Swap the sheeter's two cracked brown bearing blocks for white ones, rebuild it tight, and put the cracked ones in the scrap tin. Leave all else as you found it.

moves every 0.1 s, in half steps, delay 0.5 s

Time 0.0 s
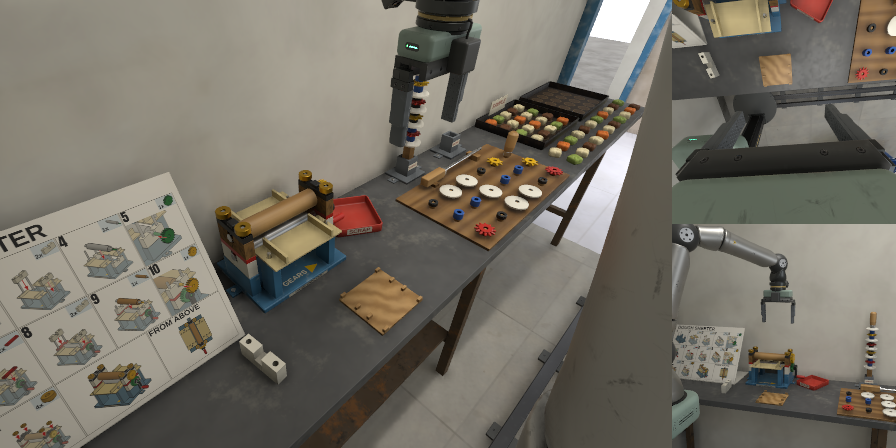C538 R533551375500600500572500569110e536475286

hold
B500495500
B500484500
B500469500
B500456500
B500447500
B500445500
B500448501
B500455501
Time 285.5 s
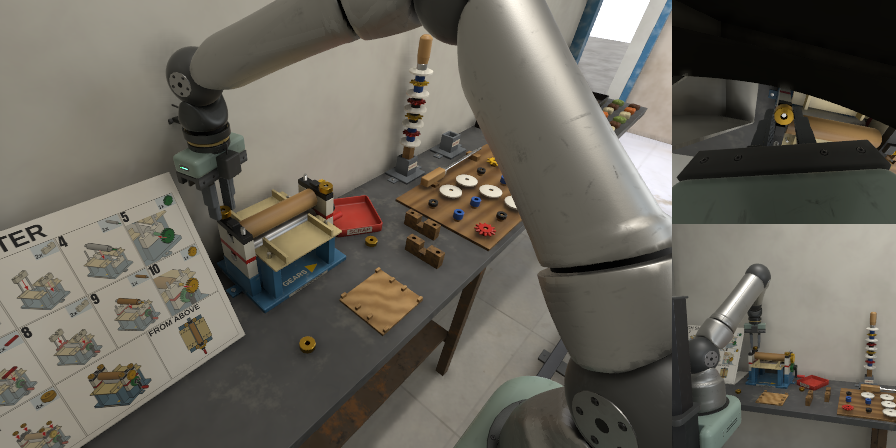C538 R453597386500600500557500582025e531506353

R500502500500608500500
R500502500500606498500
R500502500500604498500
R500500500500590500500
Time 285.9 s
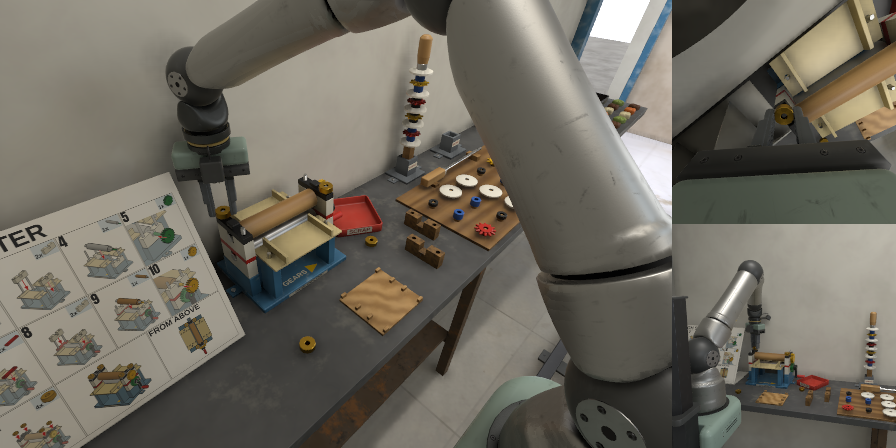C538 R453597386500600500600500502025e526502346

R500500500500572500500e491498489
R500500500500548500500
R500500500500528500511
R500500500500514500500
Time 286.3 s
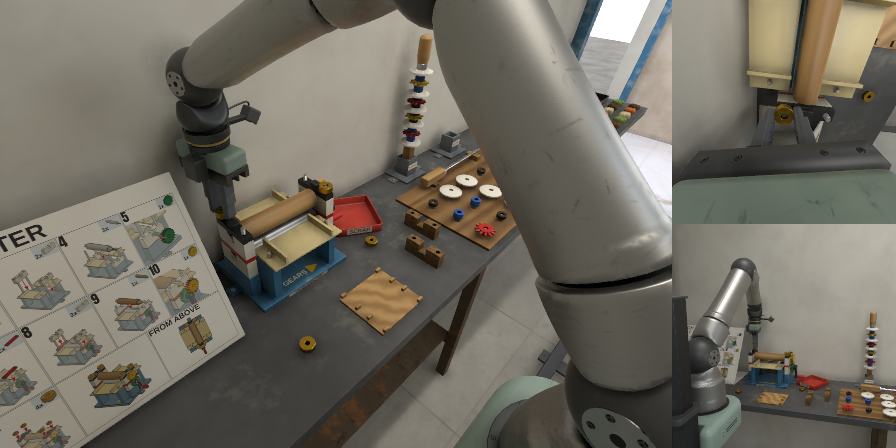C538 R453597386500600500577500436025e523500342

hold
hold
hold
hold
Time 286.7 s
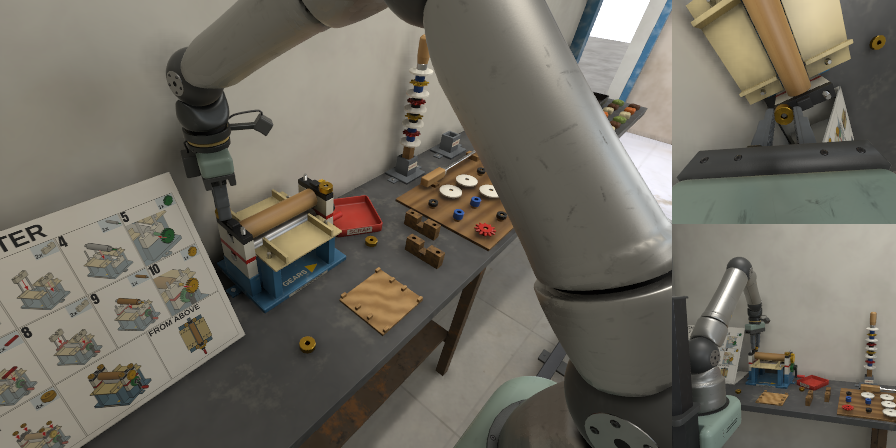C538 R453597386500600500538500408028e521500339

R500500500500456500500
R500500500500412500500
R502502500500396500500
R500500500500392500500e521508527
R500500500500392500500
R500500502500394500500
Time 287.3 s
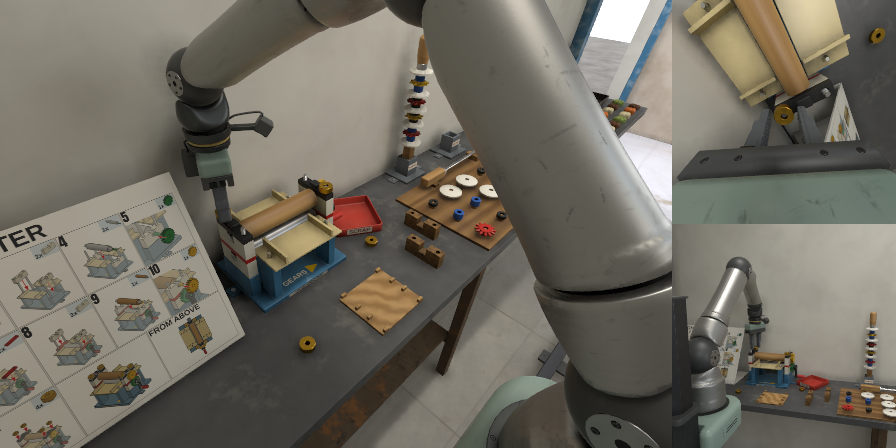C538 R453597386500600500535500406036e520499339

R498500500500394500500
R500500500500392500500e521514527
R500500500500392500500
R500500500500394500500
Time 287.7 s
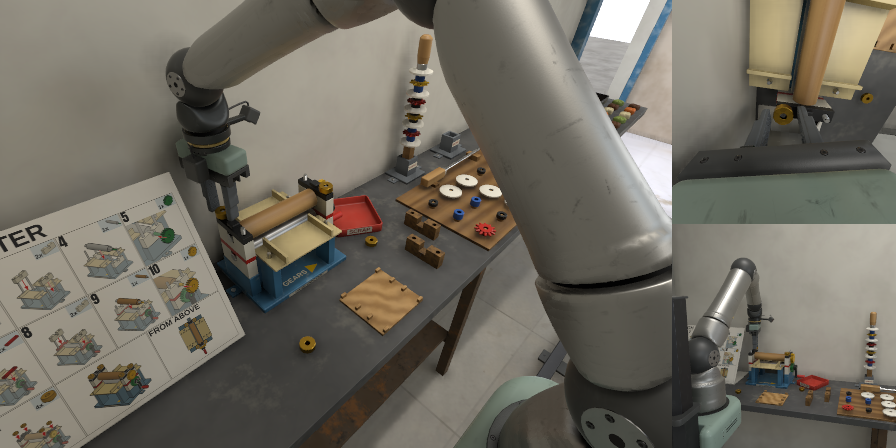C538 R453597385500600500589500455036e524501343

R500500500500394500500e519518525
R500500500500392500500
R500500500500392500500
R500500498500392500500e517522527
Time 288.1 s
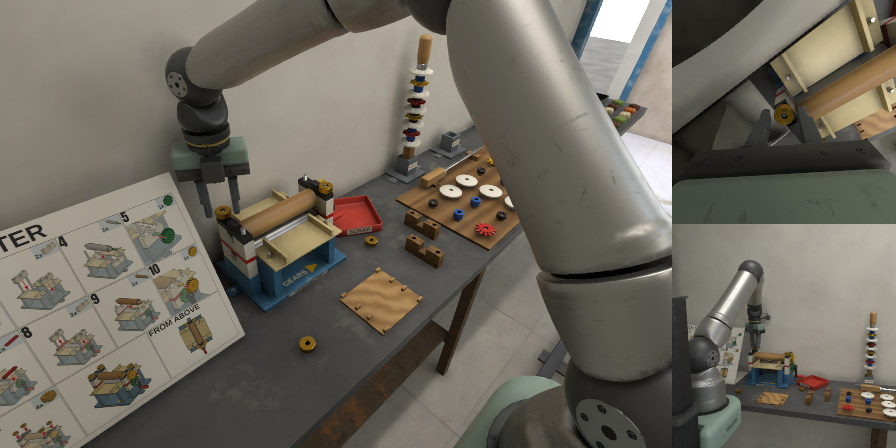C538 R453597386500600500589500545036e529504350

R500500500500394500500
R500502502500394500500
R498500500500392500500e515524525
R500500500500394500500
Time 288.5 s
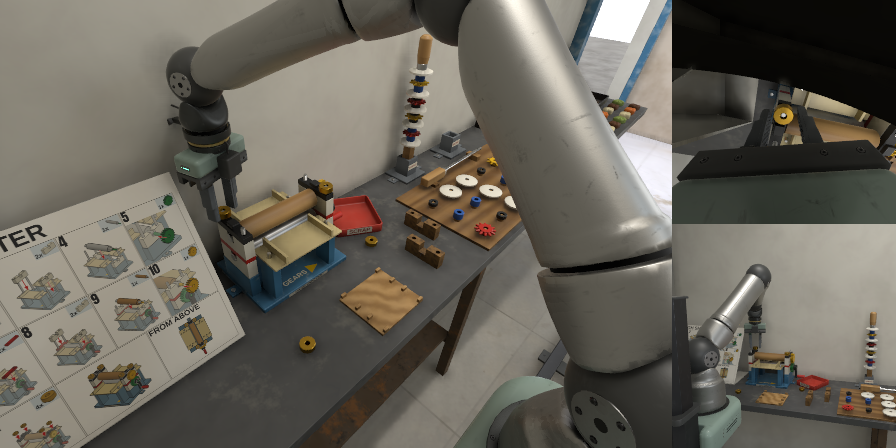C538 R453597386500600500537500593036e532507354

R500500500500404500500
R500500498500420500500
R500500500500454500500e507514512
hold
